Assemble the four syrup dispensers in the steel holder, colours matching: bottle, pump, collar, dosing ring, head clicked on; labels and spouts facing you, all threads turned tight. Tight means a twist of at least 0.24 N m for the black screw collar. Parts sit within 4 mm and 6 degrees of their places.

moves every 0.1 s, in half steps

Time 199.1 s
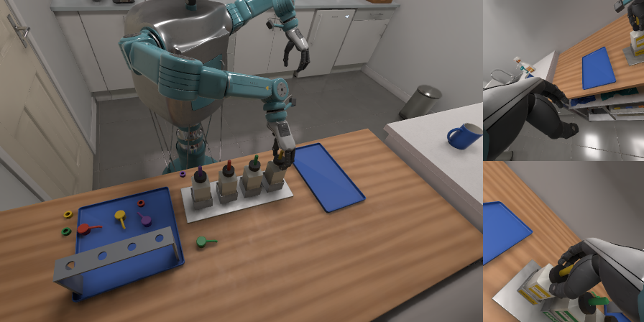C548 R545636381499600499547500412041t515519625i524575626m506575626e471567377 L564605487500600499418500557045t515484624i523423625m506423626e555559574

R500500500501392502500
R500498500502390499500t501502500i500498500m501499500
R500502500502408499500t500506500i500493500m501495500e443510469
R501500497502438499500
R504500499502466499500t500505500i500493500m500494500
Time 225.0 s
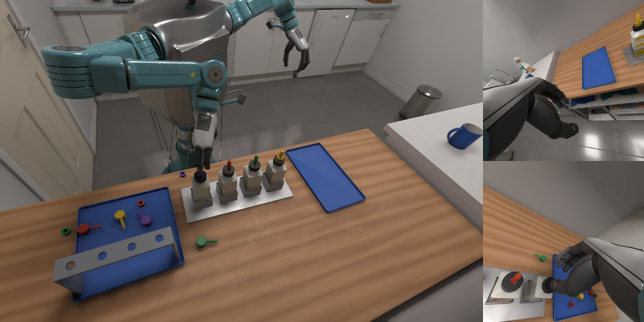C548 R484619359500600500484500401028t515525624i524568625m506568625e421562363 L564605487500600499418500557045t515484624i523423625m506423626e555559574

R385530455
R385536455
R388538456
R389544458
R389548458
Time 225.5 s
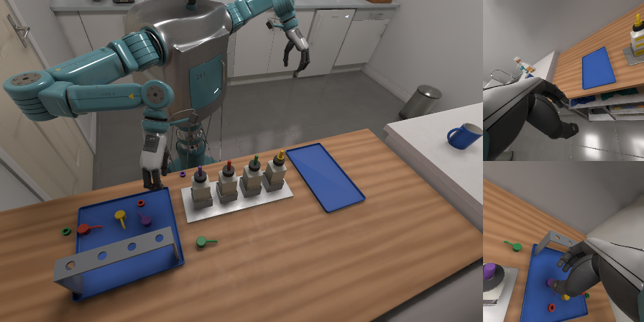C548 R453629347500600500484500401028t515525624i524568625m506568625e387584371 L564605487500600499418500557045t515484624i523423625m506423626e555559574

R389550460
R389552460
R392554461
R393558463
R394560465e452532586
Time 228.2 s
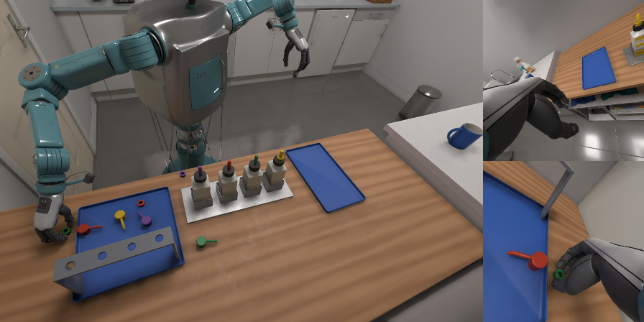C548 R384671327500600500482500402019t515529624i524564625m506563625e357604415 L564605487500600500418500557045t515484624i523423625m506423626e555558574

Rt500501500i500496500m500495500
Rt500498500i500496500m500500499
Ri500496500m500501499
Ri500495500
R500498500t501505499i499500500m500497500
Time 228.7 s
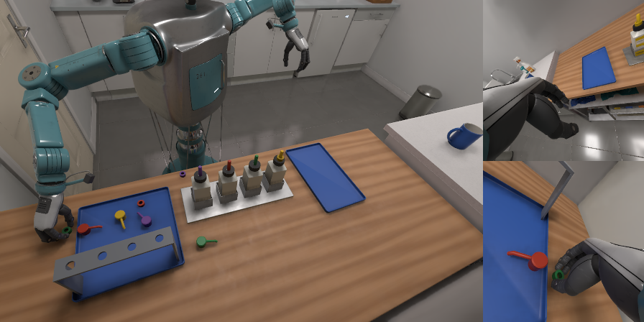C548 R384671327500600500482500402018t515527624i524559626m506562625e357604415 L564605487500600500418500557045t515484624i523423625m506423626e555558574

R503488501t501509498i499500499m500496499
R510472504t501507499
R532442511t500506499i499498499m500497499e496488501
R556416517t500506499i499496499m500496499e495480498
R573408521t500507499e499478486
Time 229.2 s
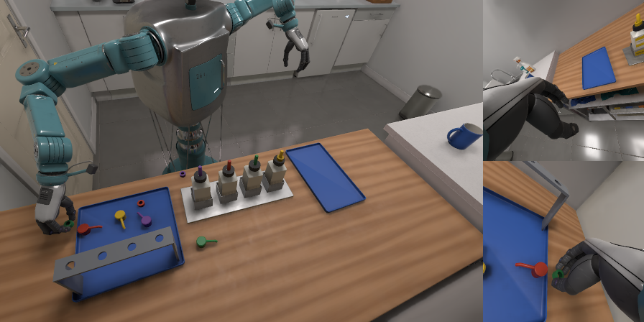C548 R391659329501600500482500402016t515529624i523560625m506560625e356601415 L564605487500600500418500557045t515484624i523423625m506423626e555559574

R584416523t500508498m500495498e504484473
R591426524t501510498i500496499e512488459
R596434526t501511497i500495499m500495498e518490448
R601440527
R604446528
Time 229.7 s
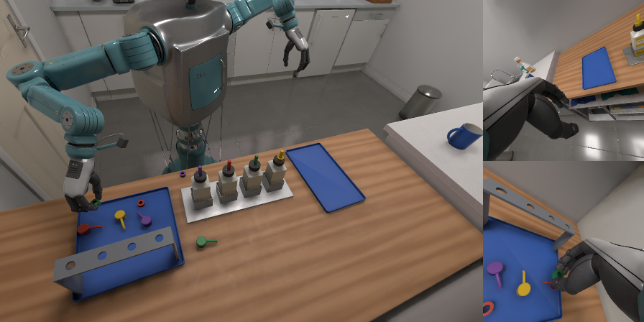C548 R415640336500600499482500402015t515530624i524559626m507560625e360597403 L564605487500600500418500557045t515484624i523423625m506423626e555558574

R606450529
R607454531
R609458530
R609462532
R612464533
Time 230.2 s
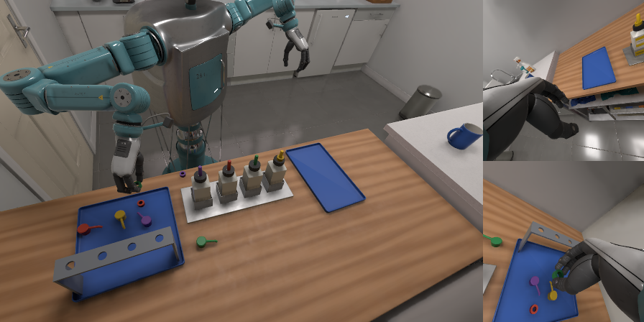C548 R444628344500600500482500402015t515530624i524559626m507560625e376588380 L564605487500600500418500557045t515484624i523423625m506423626e555558574

R612466533
R612470533
R611474536
R614476537e623450462
R614478537e623450475
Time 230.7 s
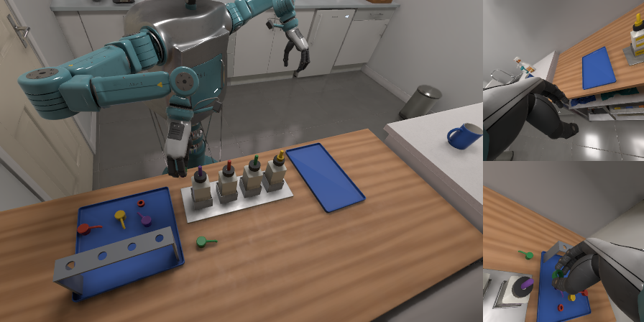C548 R474620353500600500482500402015t515530624i524559626m507560625e407575363 L564605487500600500418500557045t515484624i523423625m506423626e555558574

R614480539e626456487
R613484541e621448502
R614488543e622430521
R612490544e619430535
R611494546e614458539
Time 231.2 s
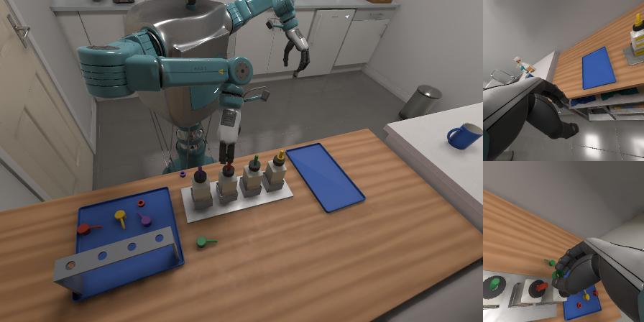C548 R505616364500600500482500402015t515530624i524559626m507560625e441559366 L564605487500600500418500557045t515484624i523423625m506423626e555558574

R603500549e605486538
R577504538e576498530
R547504527e547498522
R526504516
R517502510t501508498i499496498
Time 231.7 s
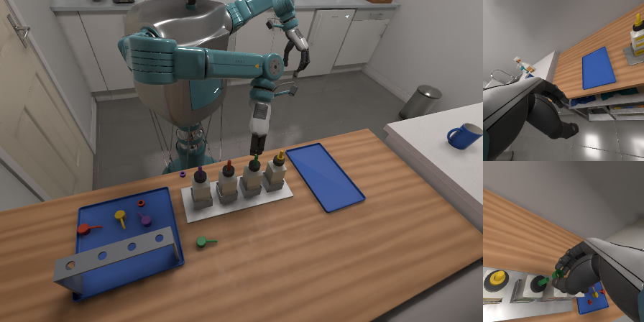C548 R523617373500600500482500402015t515530624i524559626m507560625e460557373 L564605487500600500418500557045t515484624i523423625m506423626e555559574

R511502506t501506499i499497499
hold
Rt501507498i499497499m499496498
hold
R499502498
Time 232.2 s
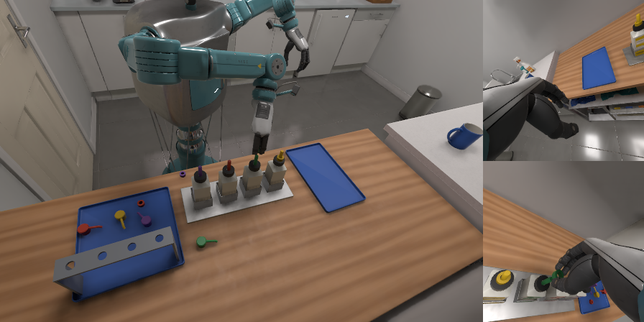C548 R524617374500600500482500402015t515529624i524559625m506560625e461557374 L564605487500600500418500557045t515484624i523423625m506423626e555559574

R497518499
R497534499
R499534498
R500528500
R500540500
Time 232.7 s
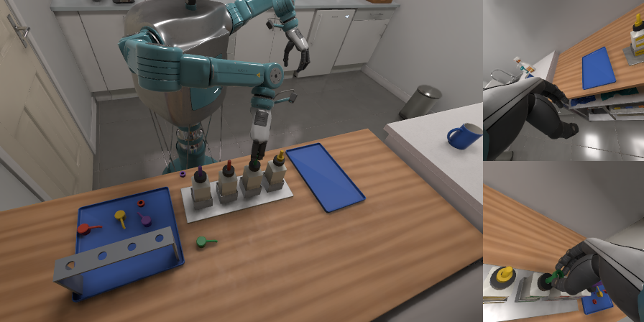C548 R524624374500600500482500402015t516529624i524559625m506560625e462561373 L564605487500600500418500557045t515484624i523423625m506423626e555559574

R500554500
R500544500
R500522500
R500508500
Rt499507499
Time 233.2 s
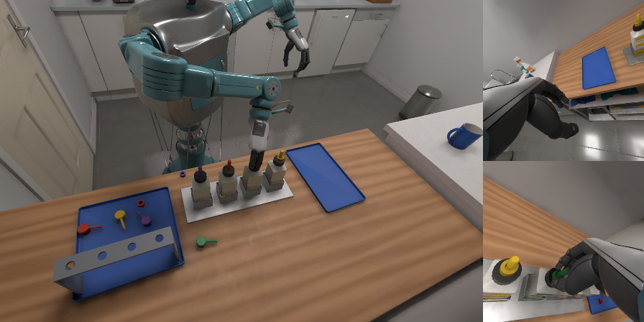C548 R524632374500600500482500402015t516529624i524559625m506560625e463565372 L564605487500600500418500557045t515484624i523423625m506423626e555559574

hold
hold
Rt500504499i500499500m500498500
R500498500t501500500i500501500m500499500
Rt501499500m500501500
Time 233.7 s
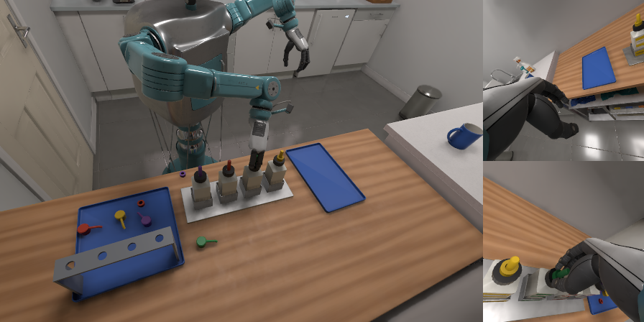C548 R524632374500600500482500402016t515528625i524560625m506560625e463565372 L564605487500600500418500557045t515484624i523423625m506423626e555559574

R500494500t501501500i500499500m500499500
R500482500t500500499i500500499m500500499
R494468500500498500500t500499500i500501500m500501500e490476502
R463452499500486500500t500495500i500509500m500508500
R428440496500474500500t500494500m500509500
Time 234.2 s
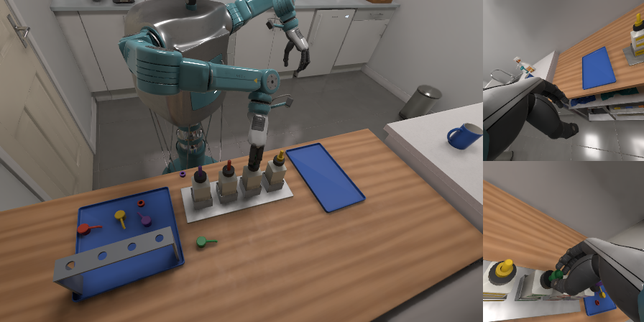C548 R523627374500600500484500401019t515527625i524561625m506561625e459561371 L564605487500600500418500557045t515484624i523423625m506423626e555559574

R403444484500470500500t500497500i500506500m500506500
R395458473501468502500t500501500
R395480462501468502500m501500500
R396498455501468502500
R398516450501466502500
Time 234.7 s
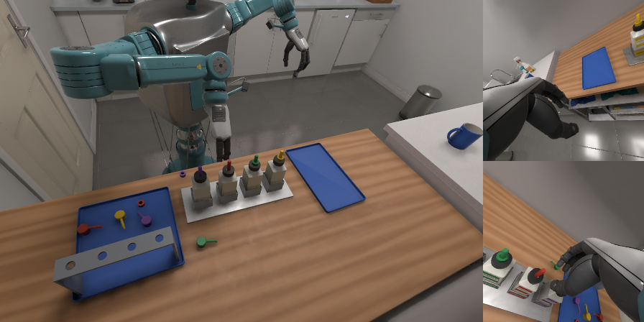C548 R494617366500600500516500401029t515524625i524569625m506569625e422563363 L564605487500600499418500557045t515484624i523423625m506423626e555559574

R401532447501466502500
R407546449500468500500
R411558454500468500500
R411566460501468502500
R413572465499466503500e392590581
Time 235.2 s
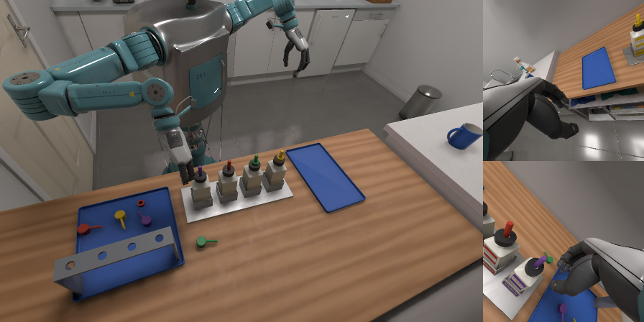C548 R469629354500600501545500411029t515525625i524569625m507569625e384586373 L564605487500600499418500557045t515484624i523423625m506423626e555559574

R415576476498466501500
R416580484500466500500
R415582491500468500500
R416582501500468500500e444528591
R418580509500466500500e454518585
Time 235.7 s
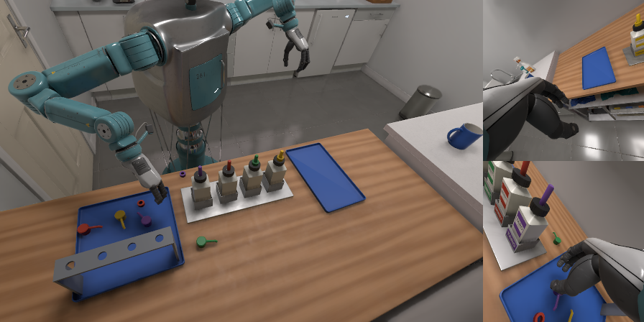C548 R446651350500600500570500429029t515525625i524569625m507569625e363601398 L564605487500600499418500557045t515484624i523423625m506423626e555559574

R422576514500468500500
R441556513498476501500
R463536510498486501500
R479522506
R485516506501498502500
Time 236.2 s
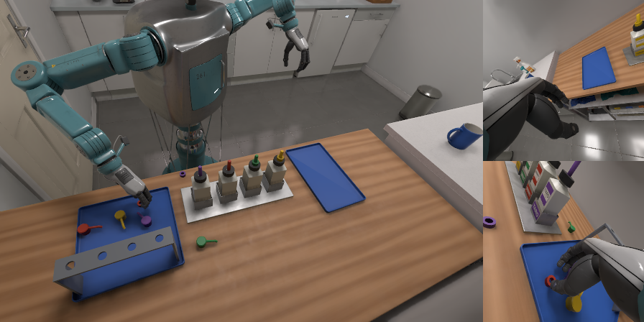C548 R433664353500600499582499443029t515525625i524569625m507569625e358600410 L564605487500600500418500557045t515484624i523423625m506423626e555559574

hold
R498502501
hold
hold
R499508503
R499518503e501512504
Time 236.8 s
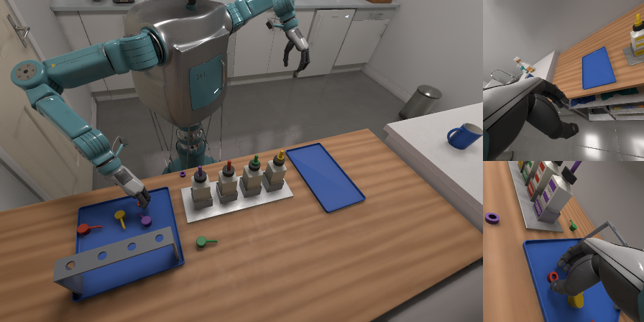C548 R431666354500600500582500443029t515525625i524569625m507569625e357600410 L564605487500600500418500557045t515484624i523423625m506423626e555559574

R501520502
R500518500t500504500i500498500m500497500
R500512500t500506500i500495500m500495500
R500508500t500506500m500495500
R500504500t500506500i500495500m500495500
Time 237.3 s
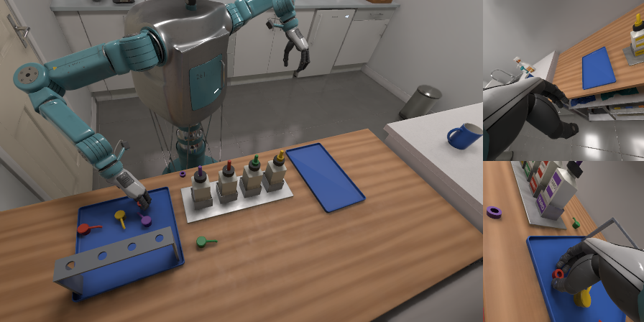C548 R431670354499600500582500443020t516530625i524565625m507564625e358602410 L564605487500600500418500557045t515484624i523423625m506423626e555559574

Rt500505500i500495500m500495500
Rt499500499i500495500m499500500
Rt500504498i499499499m500499499
Rt500509497i499499499m500497498
Rt501512497i499498499m500496498
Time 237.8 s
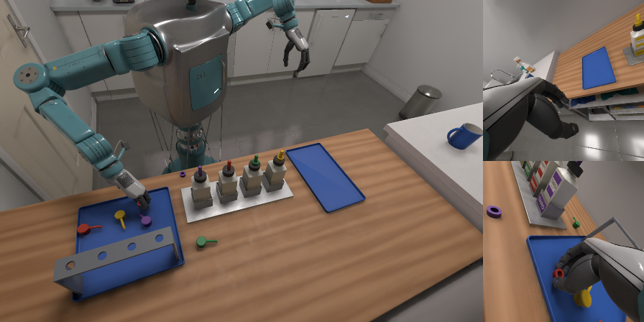C548 R431670354500600500582500443016t515531624i524563625m507562625e358602410 L564605487500600500418500557045t515484624i523423625m506423626e555559574

R502498499t501508498
R504488500
R512472504i499496499
R532442509e503494490
R552416512t500508498e506494478
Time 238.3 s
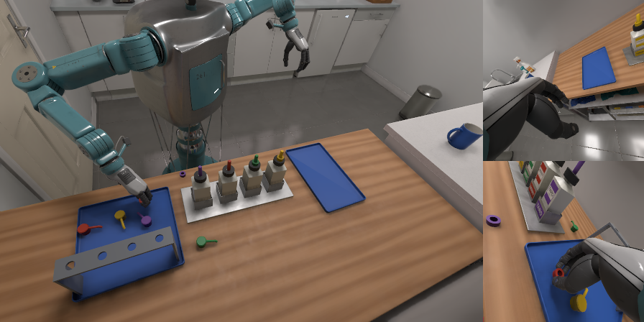C548 R435664355500600500582500443015t516532624i524563625m506562625e358601409 L564605487500600500418500557045t515484624i523423625m506423626e555559574

R562404514e514492464
R564404515e518490454
R568406514t500509498i499495499m500495499e528486440
R571410515502500499500e535480430
R576412517t500510497i499495498m500495498e546474421
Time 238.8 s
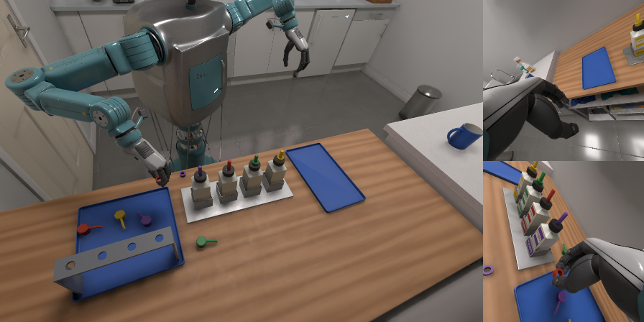C548 R452638358500600500582500443015t516532624i524563626m507562625e364597396 L564605487500600500418500557045t515484624i523423625m506423626e555558574

R580418518
R586426517
R594434519
R600446519
R606460518499500498500
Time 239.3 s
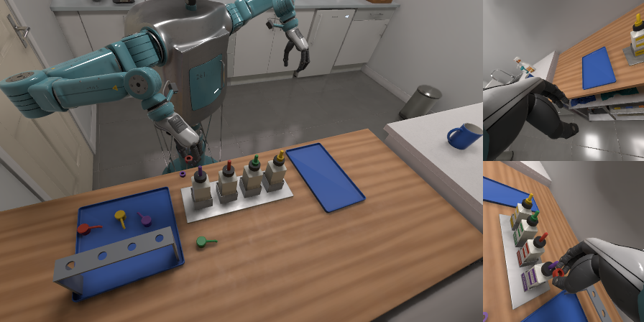C548 R476619363500600500582501443015t516532624i523563625m507562625e384585373 L564605487500600500418500557045t515484624i523423625m506423626e555559574

R612478518
R610492517e610446458
R582500513e585460475
R552504507e551474488
R529506503e528490493
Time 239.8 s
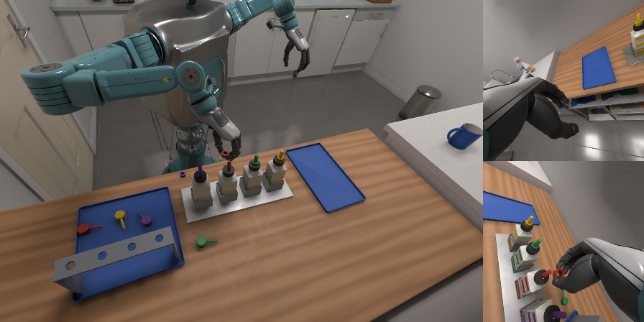C548 R500617367500600500582500443015t516532624i523563625m507562625e408572363 L564605487500600500418500557045t515484624i523423625m506423626e555558574

R520504501
R512502502
hold
hold
hold
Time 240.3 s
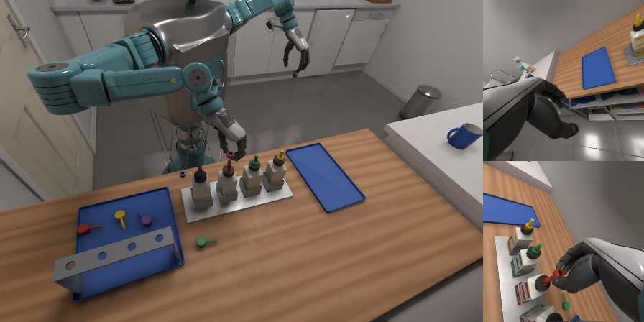C548 R503617367500600500582500443015t516532624i523563625m507562625e411572363 L564605487500600500418500557045t515484624i523423625m506423626e555559574

R497518499
R497532499
R498532501
R498528501
R500540500
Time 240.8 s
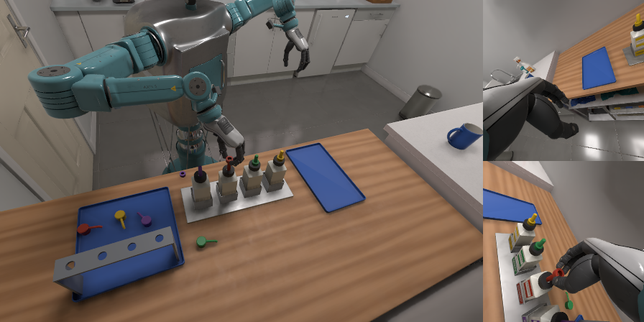C548 R502623367500600500582500443015t516532624i523563625m507562625e411574363 L564605487500600500418500557045t515484624i523423625m506423626e555559574

R500554500
R500544500
R500524500
R500508500
hold
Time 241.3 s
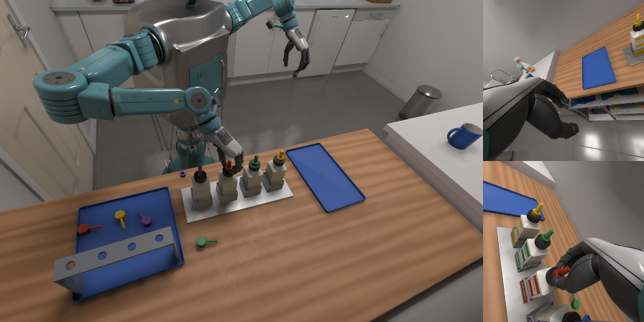C548 R502632367500600500582500443015t516532624i523563625m507562625e411577362 L564605487500600500418500557045t515484624i523423625m506423626e555559574

hold
R500498500t500505499i500498500m500498500
Rt500501500i500500501m500500501
R500498500t500499500i500501500m500501500
R500494500t500501500i500499499m500499499
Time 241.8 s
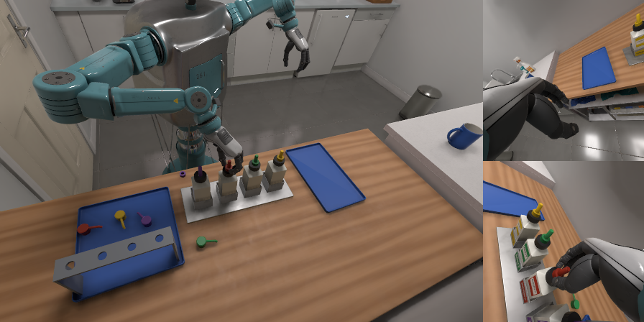C548 R502632367500600500582500443017t515531625i524564626m507563626e411577362 L564605487500600500418500557045t515484624i523423625m506423626e555559574

R500482500t500500499i500500499m500500499
R498466501500498500500t500499500i500501500m500501500
R486442501500490500500t500495500i500506500m500505500
R468430506500482500500t500495500i499506500m500506500
R439468514500470500500i500503500m500504500
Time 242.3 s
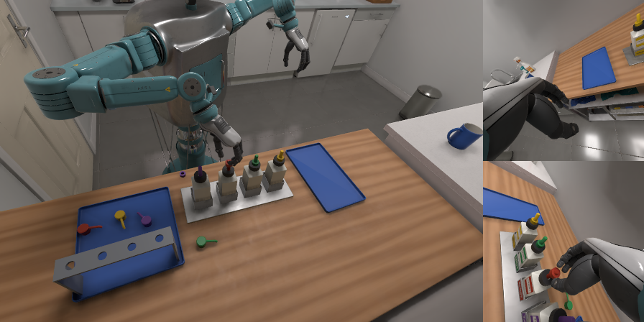C548 R500623367500600500585500447023t515528624i524567625m507566625e406575363 L564605487500600500418500557045t515484624i523423625m506423626e555559574

R416522520501460502500m500501500
R410558523501456502500i500499500
R418572526500454500500i500499500
R426580529500454500500e419542556
R430584530501454502500e434536552
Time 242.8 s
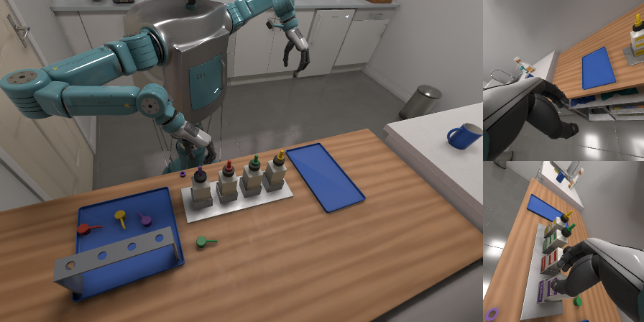C548 R477634374500600500599500486027t515526624i524568625m507569625e381586376 L564605487500600499418500557045t515484624i523423625m506423626e555559574

R437588531501454502500e449524544
R442592534500454500500e463514536
R449594540500454500500e479508523
R457590538498456501500e495494504
R471570529498468501500e505484491
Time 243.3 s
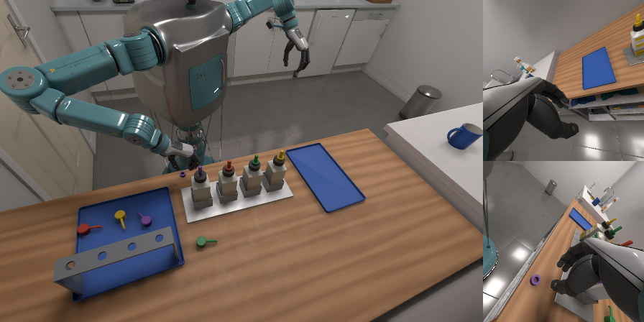C548 R464656383500600500597500523027t515526624i524568625m507568625e372590383 L564605487500600499418500557045t515484624i523423625m506423626e555558574

R482546520501484502500e510486487
R493526514500494500500e509490490
R496518510500498500500e506492493
R498510505
hold
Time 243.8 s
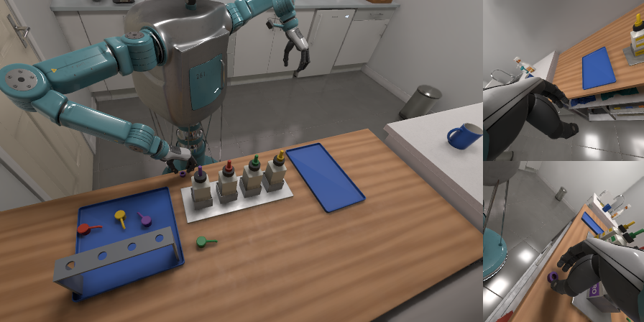C548 R460666388500600500594500534027t515526624i524568625m507568625e374587381 L564605487500600500418500557045t515484624i523423625m506423626e555558574

R500500500
hold
R500500500
R500510500
R498518501
R500520500
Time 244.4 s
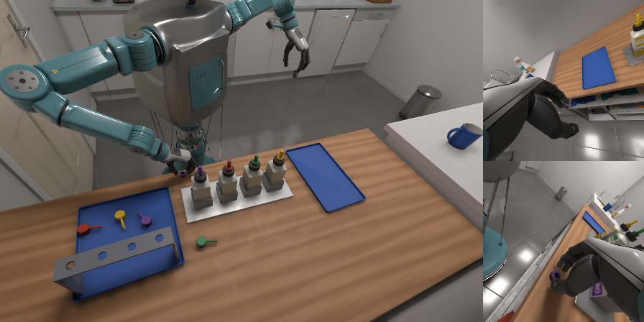C548 R460669388500600500594500534027t515526624i524568625m507568625e375587381 L564605487500600500418500557045t515484624i523423625m506423626e555558574

R500516500t500502500i500498500m500497500e512494487
R500512500t500505500i500496500m500495500
R500508500m500495500
Rt500504500i500496500m500495500
R500502500t500504500i500496500m500495500
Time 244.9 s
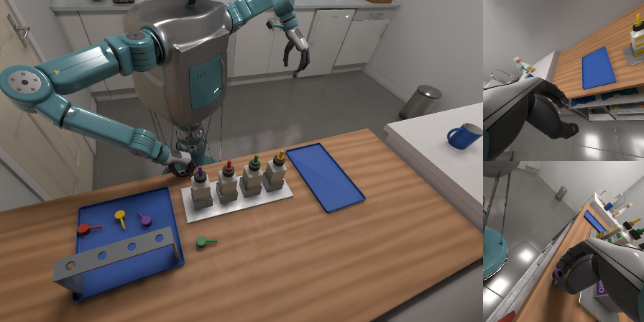C548 R460671388500600500594500534018t515530624i524563625m507563625e377586379 L564605487500600500418500557045t515484624i523423625m506423626e555558574

Rt500499500i500496500m500499500
Rt500501500i500501500m500499500
Rt500505499i500499500m500498499
Rt501510497i499498499m499496498
R500498500t501511497i499495499m499495498
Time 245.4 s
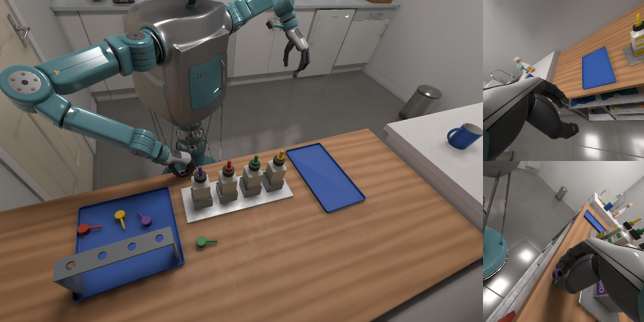C548 R460671388500600500594500534015t516532624i524563625m506562625e377586379 L564605487500600500418500557045t515484624i523423625m506423626e555558574

R503488497
R506470493m500494498
R513440484i499495498
R520416475
R527404470t500510497m500495498
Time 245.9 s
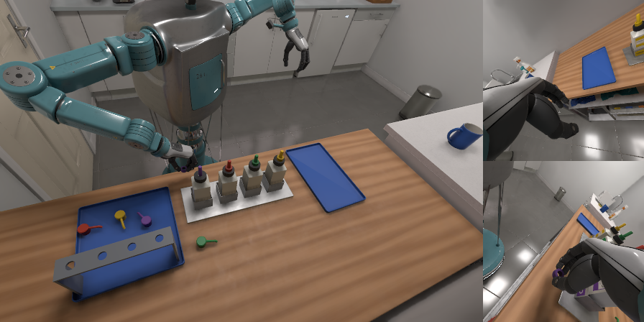C548 R463657384500600500594500534015t516532624i523562625m506561625e375586381 L564605487500600500418500557045t515484624i523423625m506423626e555558574

R531404469
R532404466
R533406463
R536408460
R538414455
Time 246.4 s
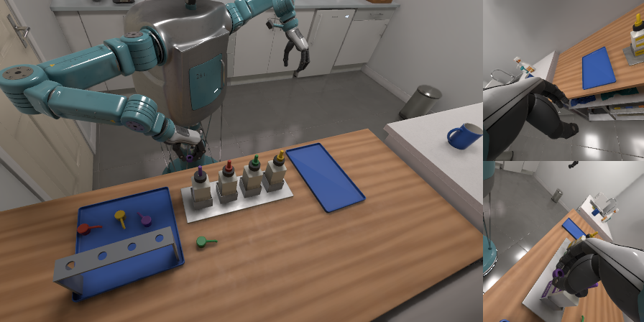C548 R472631374500600500594500534015t515532624i523562625m506561625e380584377 L564605487500600500418500557045t515484624i523423625m506423626e555558574

R542420449
R543430444
R535452452
R522474463
R514488475
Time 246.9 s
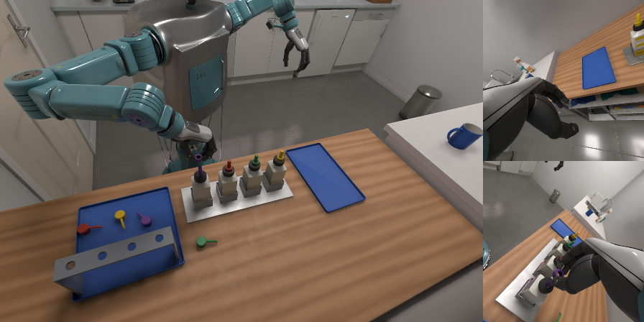C548 R481618362500600500594500534015t515532624i523562625m506561625e391581369 L564605487500600500418500557045t515484624i523423625m506423626e555558574

R510494481
R506498489
hold
hold
hold
R498518501
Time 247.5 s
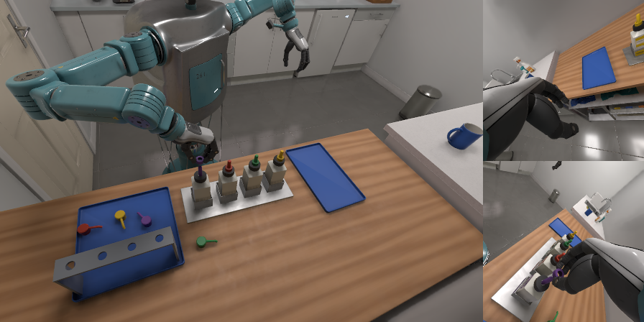C548 R482617360500600500594500534015t515532624i523562625m506561625e393581368 L564605487500600500418500557045t515484624i523423625m506423626e555558574

R497534499
R497534499
R498526501499500498500
R500540500
R500554500
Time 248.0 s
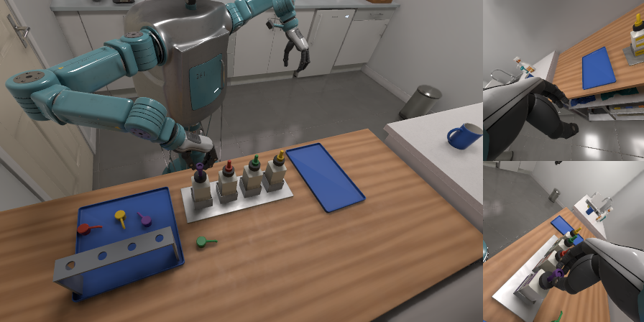C548 R481626360501600500594500534015t515532624i523562625m506561625e392582369 L564605487500600500418500557045t515484624i523423625m506423626e555558574

R500544500
R500524500
R500508500
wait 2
R500500500t500505499i500498500m500497499
R500498500t500499500i500499500m500499500
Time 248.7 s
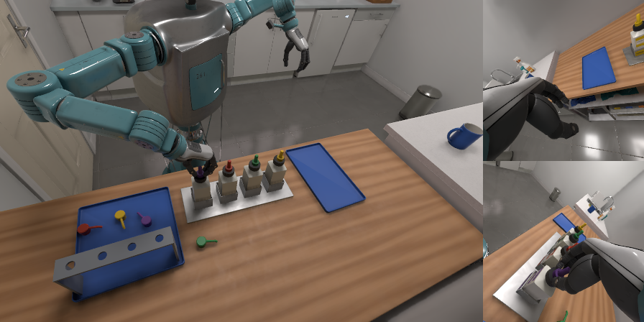C548 R481632360501600500594500534015t515531624i523562625m506561625e391583369 L564605487500600500418500557045t515484624i523423625m506423626e555558574

Ri500501500m500501500
R500494500t500501500i500500499m500500499
R500482500t500501500i500501500m500501500
R497466499t500499500i500502500m500501500
R481440490t500493499i500508500m500509500
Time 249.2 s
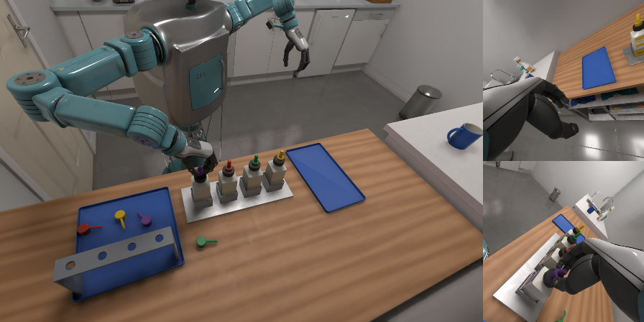C548 R481628360501600500594500534019t515530624i524564625m506563625e391582369 L564605487500600500418500557045t515484624i523423625m506423626e555558574

R461428477501500502500t500490499i500509500m500512499
R436474463t500493500i500506500m500508500
R419536453e453514529
R414576452m500499500e454520531 Le502506499
R420590454m500499500e464516529
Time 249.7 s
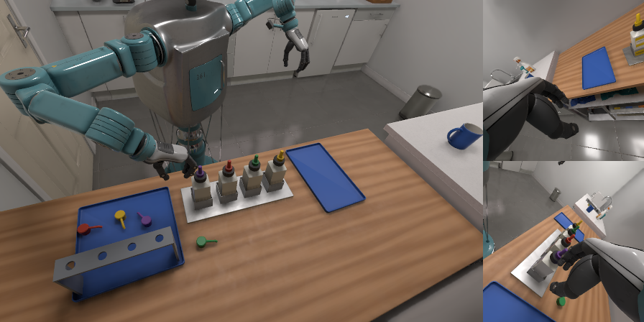C548 R464628350500600500594500534036t515521624i524572625m506573625e382584375 L564606487500600500418500557045t515484624i523423625m506423626e555559574

R427594456e475508523
R428600460e484506515
R433602462e495506504
R438598464e504506499
R456572475 Le498492501
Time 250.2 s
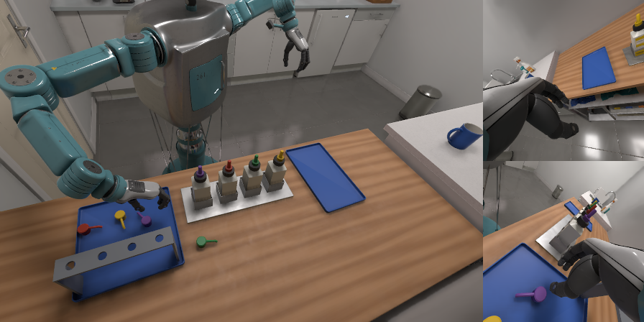C548 R446654339500600501594500534036t515521624i524572625m506572625e379586378 L564605487500600500418500557045t515484624i523423625m506423626e555560574

R473544485e509502496
R484526491e505504496
R491520493e506506498
R497510497
hold
